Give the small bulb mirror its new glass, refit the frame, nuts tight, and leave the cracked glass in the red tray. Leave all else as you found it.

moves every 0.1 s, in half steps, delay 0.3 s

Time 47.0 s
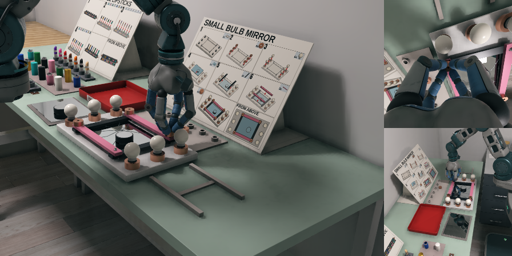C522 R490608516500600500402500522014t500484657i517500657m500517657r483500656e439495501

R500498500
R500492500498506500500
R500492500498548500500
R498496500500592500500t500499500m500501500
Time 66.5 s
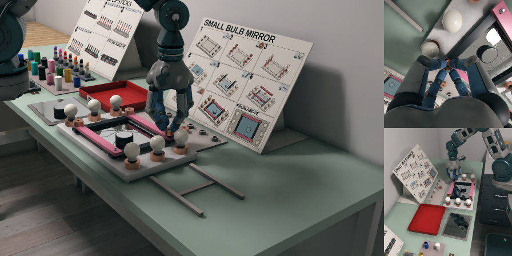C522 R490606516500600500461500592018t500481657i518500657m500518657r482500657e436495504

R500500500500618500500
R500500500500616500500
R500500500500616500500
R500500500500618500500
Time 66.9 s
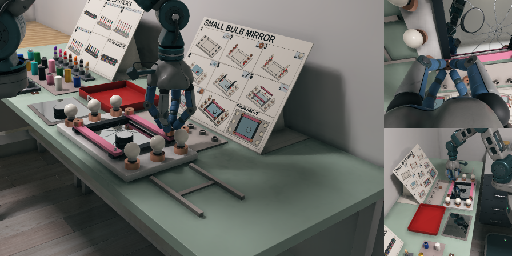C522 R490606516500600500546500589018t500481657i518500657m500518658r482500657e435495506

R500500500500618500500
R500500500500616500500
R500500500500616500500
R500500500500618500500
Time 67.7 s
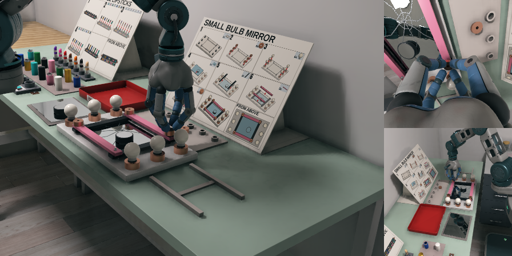C522 R490606516500600500579500439018t500481657i518500657m500518658r482500657e433497510

R500498500500616498500
R500500498500618498500
R500500500500618500500
R500500500500618500500
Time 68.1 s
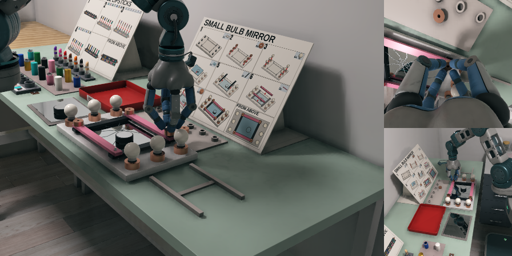C522 R490606516500600500505500400018t500481657i518500657m500518658r482500657e432498511

R500500500500618500500
R498502500500608500500
R500510500500568500500
R500516502500518500500
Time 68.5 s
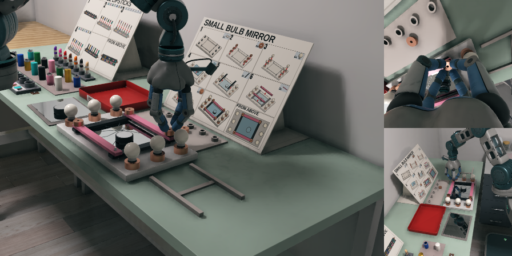C522 R490606516500600500426500433018t500481657i518500657m500518658r482500657e431499512

R500512500500458500500
R500508500500412500500
R500508500500390500500
R500508500500386500500r499500501
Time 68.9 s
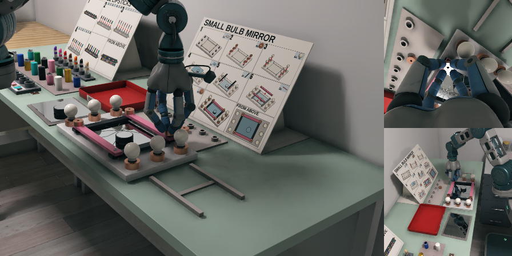C522 R490608516500600500415500447018t500481657i518500657m500518658r482500657e432500513

R500508500500386500500e504502499
R500508500500386500500
R500508500500386500500i500500501
R500508500500386500500
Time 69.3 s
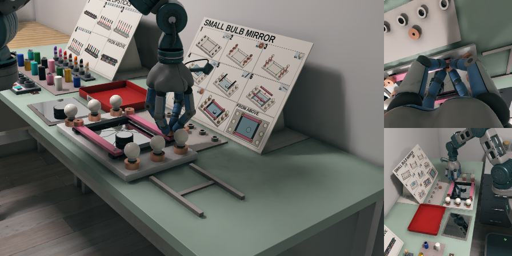C522 R490608516501600500480500402018t500481657i518500657m500519658r482500657e433499512

R500508500500386500500t500501501
R500508500498386502500t500501500
R500508500498386502500t500501500m500500499
R500508500500388500500
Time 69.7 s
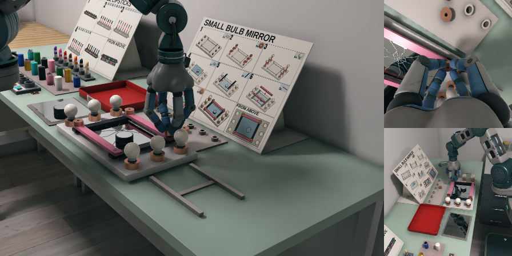C522 R490607516501600501559500419018t500481658i518500658m500519658r482500657e433498511

R498508498500388500500
R500508500500386500500m500499500
R500508500500386502500
R500508498500386502500
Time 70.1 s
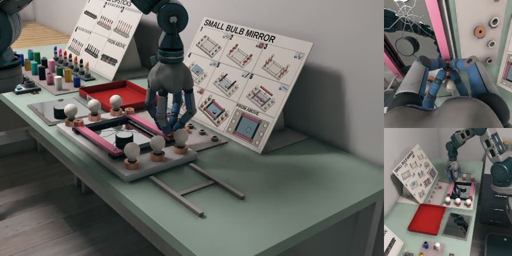C522 R490607516501600500599500488019t500481658i518500658m500519657r481500658e434497509

R500508498500386500500i500500499
R500508500500386500500
R500508500498386500500
R500506500498388500500
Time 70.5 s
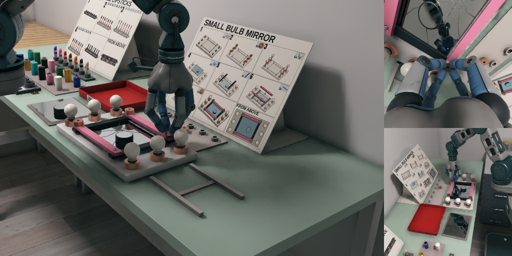C522 R490607516500600501576500565018t500481658i519500658m500519657r481500658e436496507

R498506500500388500500m500498500
R500508500500386500500
R500506500500386502500
R500506500500386502500
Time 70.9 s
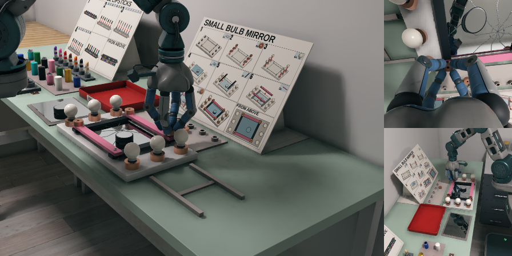C522 R490607516500600500504500600018t500481658i519500657m500519657r481500658e437495505

R500508498500386500500i499500501
R498506498500394500500t500501499r501500500e503500495
R500506500500432500500
R500508500
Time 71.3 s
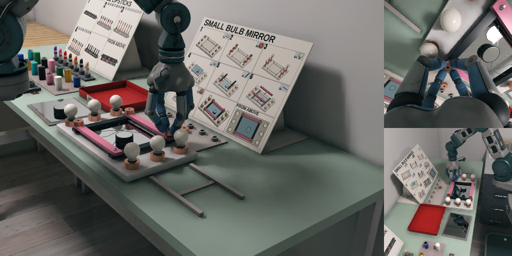C522 R490607516500600500429500570018t500481658i519500657m500519658r481500658e438495502

R500506500500494500500
Rm500498499
Rt500495500i506500499m500504499r494500499
R500502498t500491500i509500499m500508499r490500499
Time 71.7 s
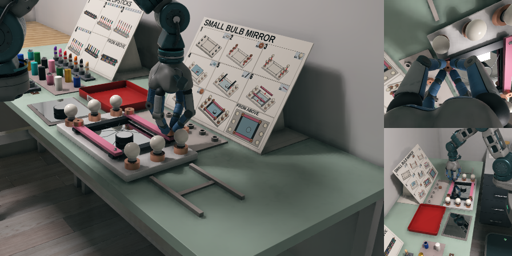C522 R490607516500600500411500546018t500481657i519500658m500519658r481500658e438495502

R500496500t500490500i510500499m500509499r490500499
R500492500t500495500i505500500m500506500r495500500
Rt500499500i501500500
R500508500m500500501r501500501
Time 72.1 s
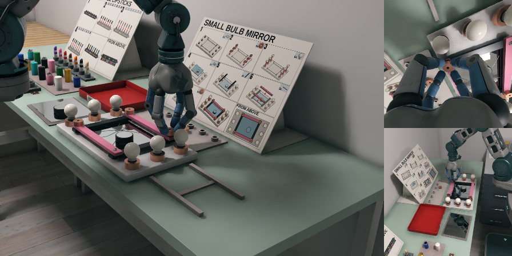C522 R490607516500600500411500546032t500474657i526500657m500525657r474500657e438495502

R500520500t500501500
R500516500
R498506500
hold
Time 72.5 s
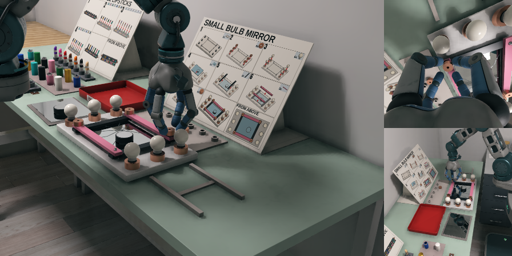C522 R490609516500600500411500546035t500473657i527500657m500527657r473500657e438495502

hold
Rt500504501i496500501m500495500r506500500
hold
Rt500505500i495500500m500494500r506500500
Rt500506500i494500500m500494500r506500500
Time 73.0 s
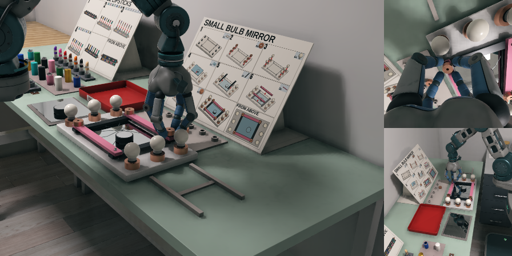C522 R490609516500600500411500546034t500473657i527500657m500527658r473500658e439496503

Rt500506500i494500500m500494500r506500500
Rt500501500i497500500m500499500r501500500
Rt500504498i495500497m500494497r506500497
Rt500507496i490500494m500489494r511500494
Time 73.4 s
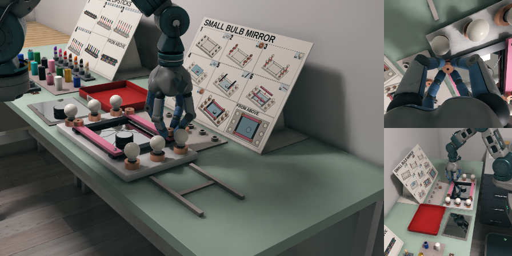C522 R490609517500600500411500546023t500479658i522500658m500521658r479500658e439495503

Rt500508496i489500494m500488494r513500494
R500498500t500506497i491500496m500491495r510500495
R500496498i492500496
R500494498m500491496
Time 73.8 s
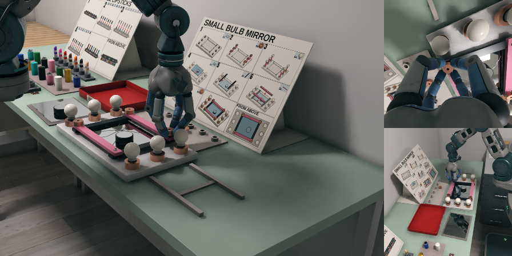C522 R490609517500600500411500546021t500480658i521500657m500520658r480500658e439496503

R500494500
hold
hold
R500500500
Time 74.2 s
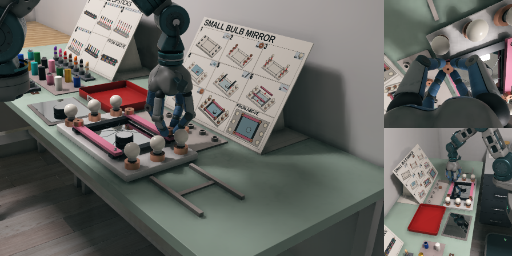C522 R490609516500600500411500546021t500480658i521500657m500520657r480500658e438495502

hold
R500496500
R500474500
R502452502500508500500
R509448509500544500500
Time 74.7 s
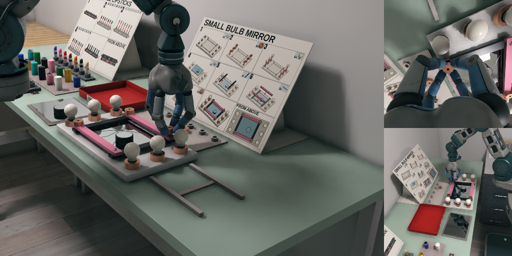C522 R490608516500600500411500546021t500480658i521500657m500520657r480500658e438495502

R518458516500582500500
R526474525500600502500t500507497i490500496m500489495r511500495
R531484530500602502500t500508496i488500495m500488494r512500494
R535494533500602500500m500487494r513500494
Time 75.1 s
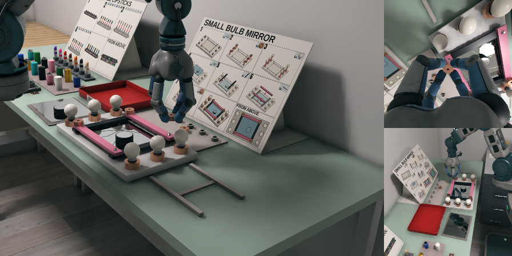C522 R492598518500600500430500571021t500480658i521500657m500520657r480500658e434493503

R535502533500604500500
R533512532500604500500
R530524528500600500500
R521546519500582500500
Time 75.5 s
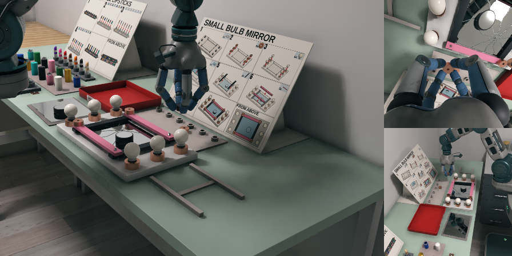C522 R499596525500600500499500600021t500480657i521500657m500520657r481500658e438497508

R512564510500560498500
R505574503500534498500
R500572500
R500558500
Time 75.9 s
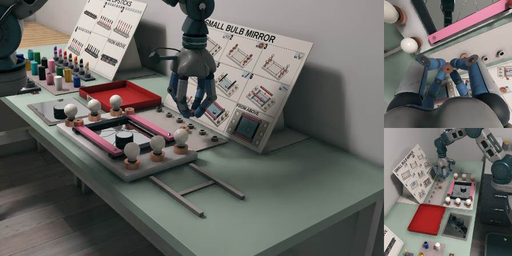C522 R504606530499600500556501583021t500480657i521500657m500520657r481500658e444504513

R500540500
R500520500
hold
hold
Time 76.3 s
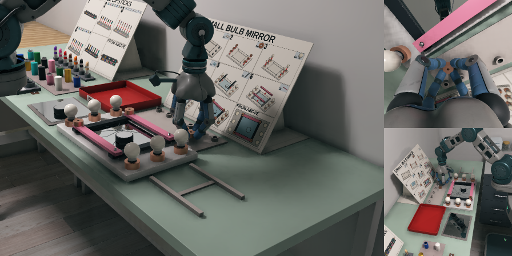C522 R504618530500600500561500579021t500480657i521500657m500520657r481500658e449510514

R500504500t500504498i494500497m500494497r506500497
Rt500500501i500500501m500501500r499500500
Rt500498500i502500500m500502500r498500500
R500500500t500496500i504500500m500504500r496500500
R498482500t500494500i506500500m500505500r494500500
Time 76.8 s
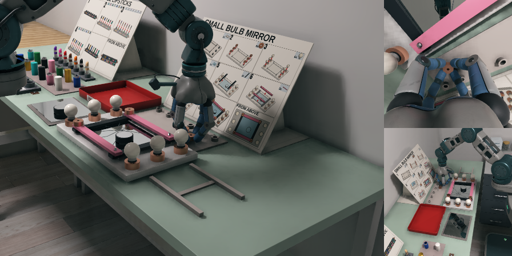C522 R504619530500600500561500579022t500479657i521500657m500520657r480500657e449510515

R498458500t500495500i506500500m500506500r493500500
R498426500t500498500i503500500m500503500r496500500
R494408503500502500500r499500500
R468416517500516500500
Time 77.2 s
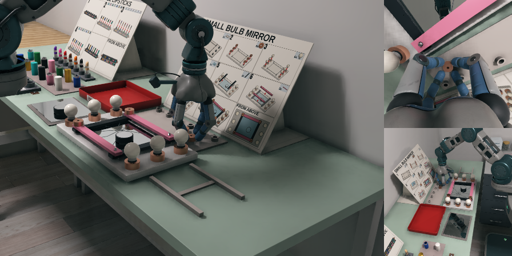C522 R504615530500600500561500580033t500474658i526500658m500525657r474500658e447508514

R436438533500530502500i499500500
R414466547500538502500
R406488552500540502500
R402498552498542502500
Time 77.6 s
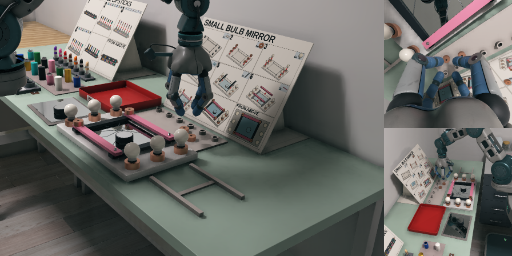C522 R497598533500600500569500572034t500473657i527500658m500527657r473500658e436498514

R402500552498542502500e426478535
R410502549500540500500
R419504544500540500500
R440512533500540502500
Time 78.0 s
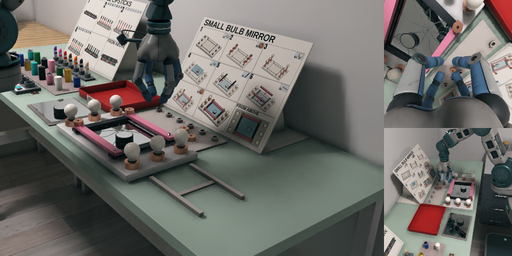C522 R476596544500600500588500548034t500473657i526500657m500527657r473500658e420492521

R459516522500538502500
R479512511500524502500
hold
R500500500
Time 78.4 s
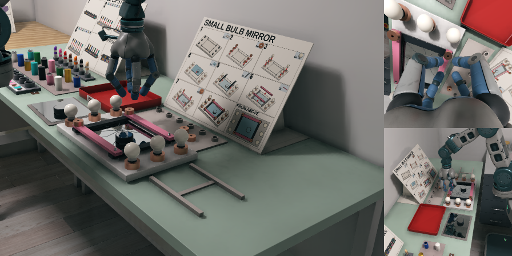C522 R462598551500600500598500520034t500473657i526500657m500527657r473500658e411490525

hold
R500500500500506500500t500505500i495500500m500495500r505500500
R500504500500546500500
R500510500500590498500t500505500i495500500m500495500r505500500
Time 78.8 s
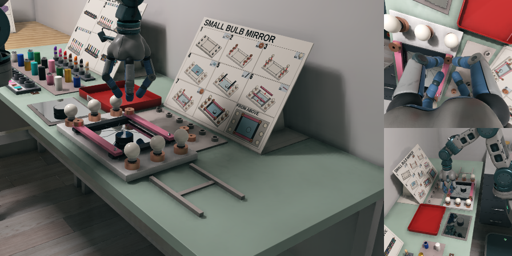C522 R461599552500600500599500516034t500473657i526500657m500527657r473500658e411490525

R500514500500610498500t500505500i495500500m500495500r505500500
R500514500500612500500t500505500i495500500m500495500r505500500
R502512500500612500500t500501499i498500499m500498499r502500499
R500512500500614500500t500501499i498500499m500498499r502500499
